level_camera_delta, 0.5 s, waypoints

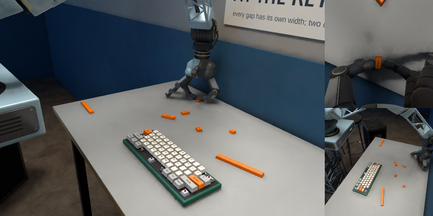R 154 432 1015, -1 100 0, -89 0 45, 19, tips 0 -23 158, 30 125 157, 0 20 160, -30 125 157. Camera 437, 0 42 91, 100 -1 0

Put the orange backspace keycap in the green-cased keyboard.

R501496500500500500491t500505500i500500500m500495500r500500500
